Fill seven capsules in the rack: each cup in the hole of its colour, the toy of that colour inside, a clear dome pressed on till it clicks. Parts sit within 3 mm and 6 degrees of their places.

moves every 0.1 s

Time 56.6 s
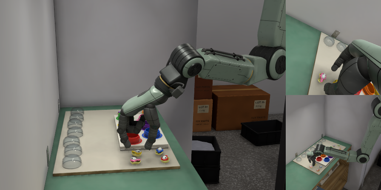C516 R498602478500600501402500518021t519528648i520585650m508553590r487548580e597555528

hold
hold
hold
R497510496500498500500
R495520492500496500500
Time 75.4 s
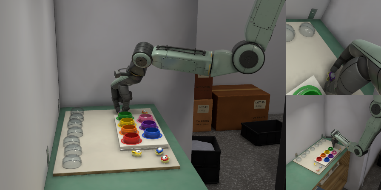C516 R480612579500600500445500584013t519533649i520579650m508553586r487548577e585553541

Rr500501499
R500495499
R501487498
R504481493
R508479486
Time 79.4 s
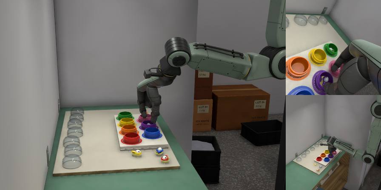C516 R506603538500600500447500585020t519529649i520583650m508552589r487548579e608556537

R499496535500502500500
R499498547500503501500
R499500553501504501500
R499500555501505500500
R499500554501505500500
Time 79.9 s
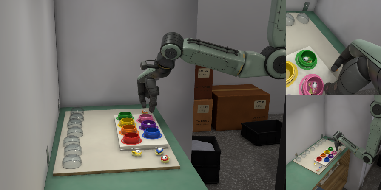C516 R505602567500600499454501589020t519529649i520583650m508552589r487548579e609556537

R499500552501504500500
R499500542
R500501531
R500501516502501501500
hold
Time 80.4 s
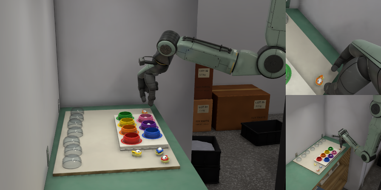C516 R505602584500600499456500590020t519529649i520583650m508552589r487548579e605556538

R500499500
hold
R500500500500500500500
hold
R498504498
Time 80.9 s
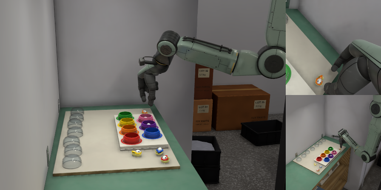C516 R505602583500600500456500590020t519529649i520583650m508552589r487548579e605556538

R495512493
R494515492
R496512495
R498508499
R500506502
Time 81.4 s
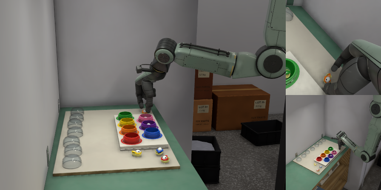C516 R502608581500600500456500590020t519529649i520583650m508552589r487548579e604556538

R500506503
R499506503
R498505503
R498505503
R499503503
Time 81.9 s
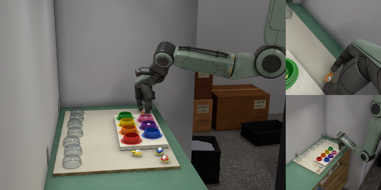C516 R502611583500600500456500590020t519529649i520583650m508552589r487548579e603556539

R500501501
hold
hold
hold
Rt500503500i500496500
Rt500505500i500494500
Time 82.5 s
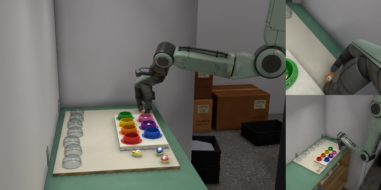C516 R502612583500600500456500590018t519530649i520581650m508552589r487548579e603556539

hold
Rt500505500i501494500
R499500500t500501500i500498500
Rt500502499i500496499m500500499r500500499
R500500500m500500497r500500497
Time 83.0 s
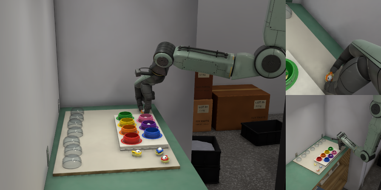C516 R501612583500600500456500590013t519532649i520577650m508552589r487548579e603556539

Rt501504499i501495499
Ri501496499m500500497
hold
R500495499
R499486497
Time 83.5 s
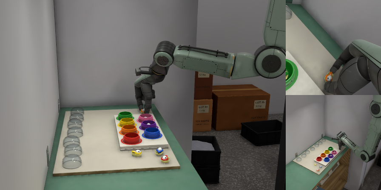C516 R502610583500600500456500590013t519532649i521576650m508553585r487548577e603556539

R498479491500497500500r500501499
R496478482500493499500
R495482472500489499500
R493488463500486500500
R492494459499484500500
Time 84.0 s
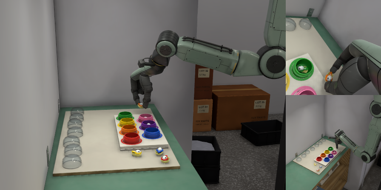C516 R499601571500600501443499582013t519532649i521576650m508553585r487549576e605556538

R491497458499483500500
R490499457499483500500
R491500457499483500500
R491501457499482500500
R491501458499482500500
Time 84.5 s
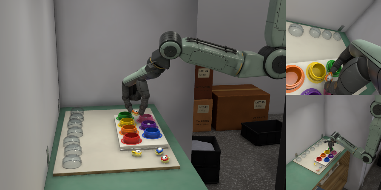C516 R494600545500600501417500556013t519532649i521576650m508553585r487549576e606556537

R491502458499484500500
R491503457499486500500
R492505463499489500500
R494509474
R497509485
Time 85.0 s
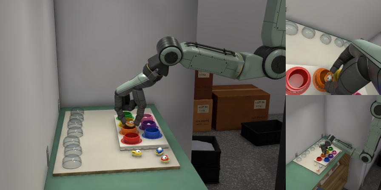C516 R490603526500600501408500540013t519532649i521576650m508553585r487549576e603556536

R499506495
R500503499
hold
R500501500
hold
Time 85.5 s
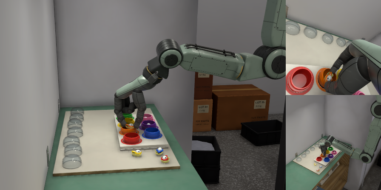C516 R490604525500600500408500540013t519532649i521576650m508553585r487549576e603556536

hold
Rt501502500i500499500
Rt500501500i500501500
Rt500499500
hold
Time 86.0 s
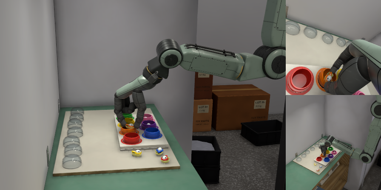C516 R490604525500600500408500540014t520531649i521576650m508553585r487549576e603556536

Rt500499500i500502500
Rt500499500i500503500
Rt500496500i499506500
hold
Rt500498500i499505501
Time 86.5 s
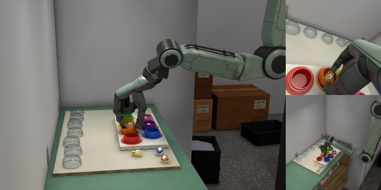C516 R490604525500600500408500540019t519528649i521580650m508553585r487549576e603556536

Rt500501500i499504501
R500499500
R500497500
R499497500i500502500
R499498500m500500501r500500501
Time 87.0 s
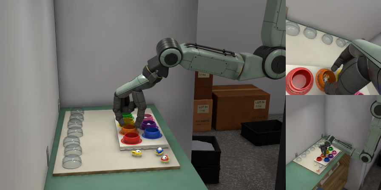C516 R490603525500600500408500540020t519529649i520584650m508553585r487549576e603556536

Ri500499500m500500502r500499502
Rt500501500m500500503r500499503
hold
R502498495t500499500i500501500m499500502r500500502
R504496486500499500500
R507496474500498500500
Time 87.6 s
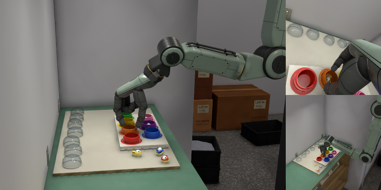C516 R491602521500600500408500539021t519528649i520584650m508552589r487549579e603556535

R510498460500496500500m500500501
R512499451500495500500
R512500449500494500500
R511501455499495500500
R509501465499497499500
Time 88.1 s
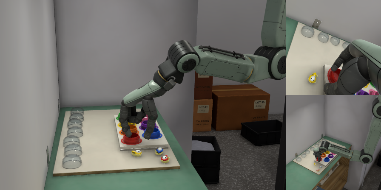C516 R498602496500600500405499531021t519528649i520584650m508552590r487549580e603556533

R505501478499498499500
R502500491
hold
hold
hold
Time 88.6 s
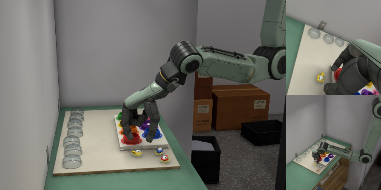C516 R499602492500600500405500530021t519528649i520584650m508552590r487549580e602555532

R496511496
R494521492
R495522494
R498518498
R500510500
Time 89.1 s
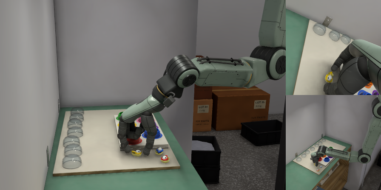C516 R497612490501600500405501530021t519528649i520584650m508552590r487549580e600555531

hold
hold
hold
Rt500503500i500497500
Rt500506500i500494500
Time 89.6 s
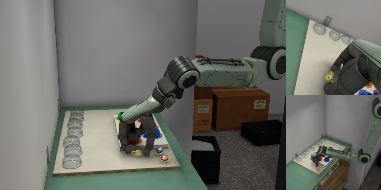C516 R497612490500600500405500530019t520529649i520583651m508552590r487549580e600555531

Ri500493500
Rt500505500i500493500
Rt500505500
Rt500503499i500496499m500500499r500500499
Rt500502499m500500497r500500498
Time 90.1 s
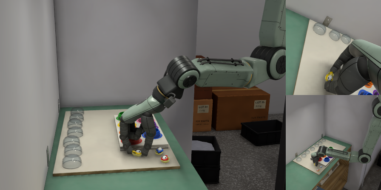C516 R497611490500600500405500530013t519533649i520578651m508552589r487549579e600555531

Rr500500497
Rm500500497
hold
R500498500
R500489502
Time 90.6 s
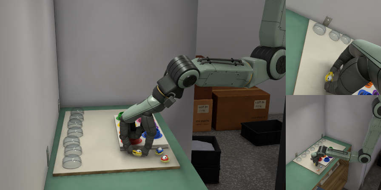C516 R497611490500600500405500530013t519532649i520577650m508553586r487549577e600555531

R499480506500498500500
R497477517500493500500
R495479528500489500500
R493485537500485500500m500500499r500501499
R493493541500483500500
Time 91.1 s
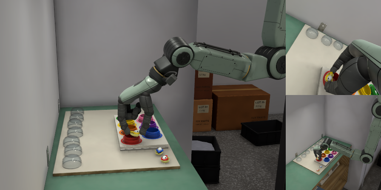C516 R494600503501600500401501510013t519532649i520577650m508553585r487549576e604556535

R493497543500483500500
R493499543501482500500
R492500542501482501500
R493501543500483501500
R493501544500484500500
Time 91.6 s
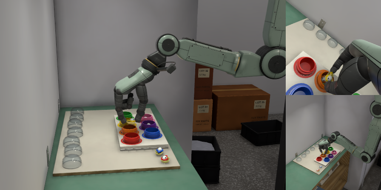C516 R491600525500600499402500480013t519532649i520577650m508553585r487550576e604556537

R492502545501484500500
R493506538501488500500
R495510527501495500500
R498509515
R500505505
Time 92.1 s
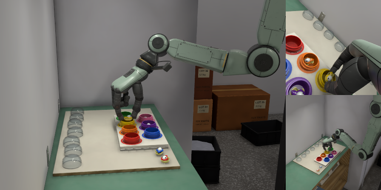C516 R487604543500600500407500463013t519532649i520577650m508553585r487550576e597555540

R501503500
R501502499
hold
hold
Ri500499500
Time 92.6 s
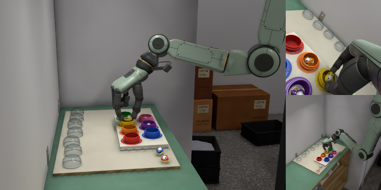C516 R487604543500600500407500464013t519533649i520577650m508553585r487550576e598555540

Rt500501500
Rt500499500i500501500
hold
Rt500499500i500501500
Rt500498500i500502500
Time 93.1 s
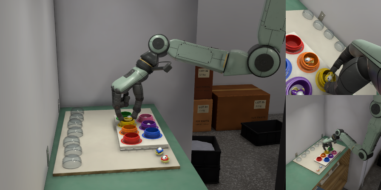C516 R487604543500600500407500464015t519531649i521578650m508553585r487550576e598555540

Rt500496500i499505500
Rt500496500i499506500
Ri499505500
Rt501500500
R500499500500499500500t500501500
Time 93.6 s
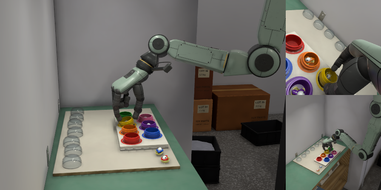C516 R488604542500600500407500463022t519528649i520585650m508553585r487550576e598555540

R500497500t500501500
R500496500i500499500
Rt500501500m500500502r500499502
Rm500500503r500499503
Rr500499503
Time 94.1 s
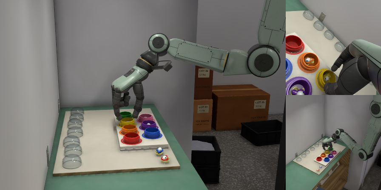C516 R488603542500600500407500463020t519529649i520584651m508552587r487549578e597555540

Rm500500503r500500502
R501499498t500499500
R504497490
R508496480500497500500
R513497470500492500500
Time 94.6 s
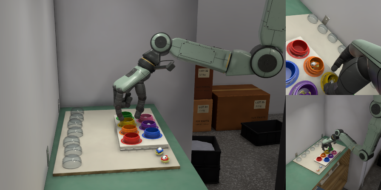C516 R490602536500600500409500460021t519528649i520584651m508552589r487549579e599555539

R516498463500487500500
R517499461499484500500
R517499462499482500500
R517500462499482499500
R517501462499482499500
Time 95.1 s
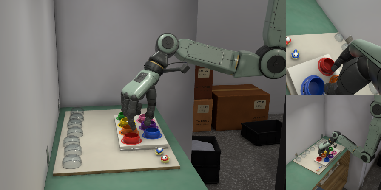C516 R500602515500600501425500433021t519528649i520584651m508552589r487549579e604556537

R516500462499482500500
R516500462499482500500
R516500462499482500500
R517500462499482499500
R517500461499483499500
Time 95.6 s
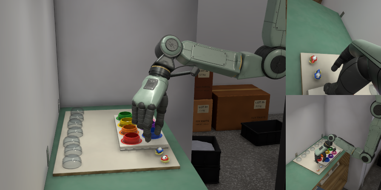C516 R509602494500600501452501412021t519528649i520584651m508552589r487549579e604556536

R516500462499485500500
R513500468499490500500
R510501477499495499500
R505501489
hold
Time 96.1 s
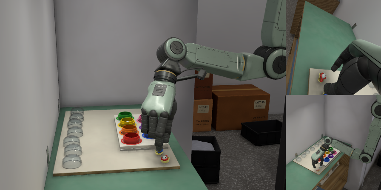C516 R515602482500600500464500407021t519528649i520584651m508552589r487549579e603556535

hold
hold
R504510496
R507520493
R506522495
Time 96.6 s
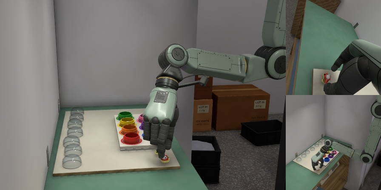C516 R517608480501600500464500407021t519528649i520584651m508552589r487549579e604556535

R502518499
R500510500
R500503500500500501500
hold
hold
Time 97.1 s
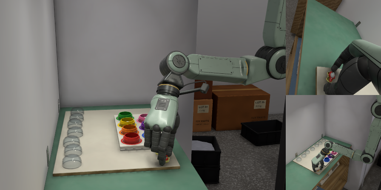C516 R517612480500600500464500407021t519528649i520584651m508552589r487549579e605556536

Rt500503500i500496500
Rt500506500i501493500
Ri501493500
Rt500505500i501493500
Rt500501499i500496499
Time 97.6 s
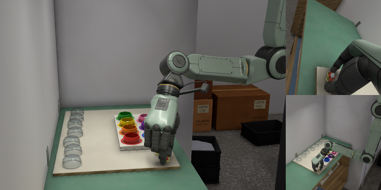C516 R517611480500600500464500407013t519533649i521578651m508552589r487549579e605556536

Rt500502499i500496498m500500498r500500499
R499498501m500500497r500500498
R498489502i500498499m500500497r500500497
R495480505m500500498
R488477513500499500500
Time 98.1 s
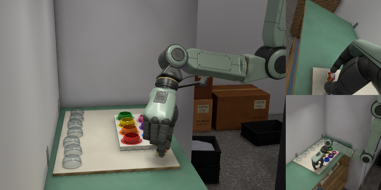C516 R515606482500600500464500407014t519532649i521577650m508553586r487549576e604556536

R481479522
R472486531500498499500
R466493537500498499500
R464499540501498500500
R466502538501498500500
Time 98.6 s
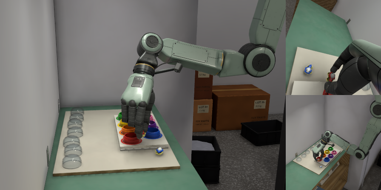C516 R498601500500600499468499405014t519532649i521577650m508553586r487549576e590554536

R474506529
R484509518
R492508508
R498505502
hold
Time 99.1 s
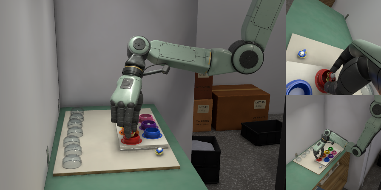C516 R492604507500600500468500405014t519532649i521577650m508553586r487549576e582552537

hold
hold
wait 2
Rt500502500i500499500
Rt500501500i500501500
Rt500499500
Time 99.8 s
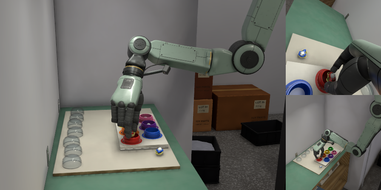C516 R492604507500600500468500405014t519532649i520578650m508553586r487549576e583552537

Ri500501500
Rt500498500i500501500
Rt500498500i499502500
Rt500497500i499503500
Rt500498500i499504500
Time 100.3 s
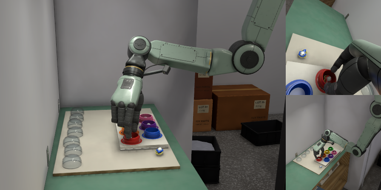C516 R492604507500600500468500405018t519529649i520579650m508553586r487549576e583552537

hold
Rt501500500
R500499500t500501500i500499500
R500497500t500501500i500499500
R500496500i500501500m500500501r500500501
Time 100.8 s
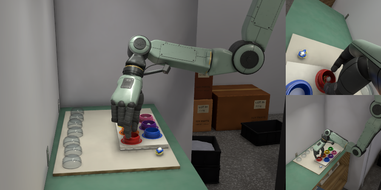C516 R492603507500600500468500405019t519529649i520581650m508552586r487549576e583552537

Ri500501500m500500502r500500502
Rm500500503r500500503
hold
Rm500500502
R504500496500499500500i499501500
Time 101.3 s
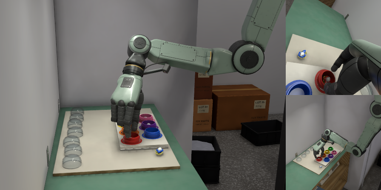C516 R492603507500600500468500405020t519529649i520583650m508552589r487549579e583552537

R512499488500498500500
R523498479500497500500
R532498470500495500500
R533498469500495500500
R527498475499496500500
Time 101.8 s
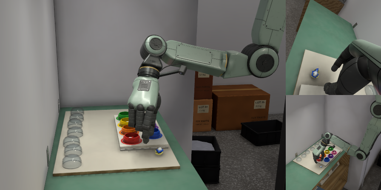C516 R505602495500600501475501403020t519529649i520584650m508552589r487549579e593554535

R517499485
R507500494
hold
hold
R505508501
